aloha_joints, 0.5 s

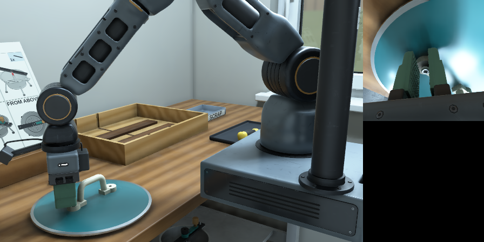R joints -52 44 95 0 40 -3, 367 387 43, 1 1 -100, 82 -57 0, 16. Torso joints 519. Base. Camera -207 797 368, 56 -79 -25, -81 -58 -1
[-0.901, 0.771, 1.661, -0.001, 0.694, -0.060, 0.17, 0.519, 0.000, 0.000, 0.000]

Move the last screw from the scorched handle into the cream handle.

[-0.900, 0.758, 1.663, 0.001, 0.704, -0.061, 0.20, 0.519, 0.000, 0.000, 0.000]
